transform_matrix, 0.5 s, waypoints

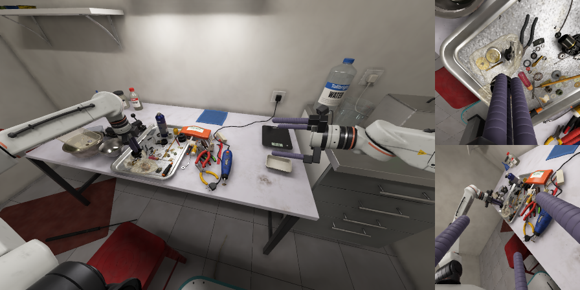R 562 -86 1027, 25 94 -25, 95 -29 -13, 116. L 555 528 838, 11 4 -99, 93 -36 9, 9. Camera 136 20 1313, 74 17 -65, 23 -97 0
right matrix: 0.193 0.949 0.249 0.562 0.202 -0.287 0.936 -0.086 0.960 -0.130 -0.247 1.027; gripper: 0.116
left matrix: 0.354 0.928 0.113 0.555 0.932 -0.360 0.040 0.528 0.078 0.091 -0.993 0.838; gripper: 0.009

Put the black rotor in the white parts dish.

right matrix: 0.216 0.912 0.348 0.553 0.177 -0.388 0.905 -0.196 0.960 -0.134 -0.245 1.041
left matrix: 0.561 0.687 0.461 0.628 0.739 -0.667 0.095 0.399 0.372 0.287 -0.883 0.916; gripper: 0.000
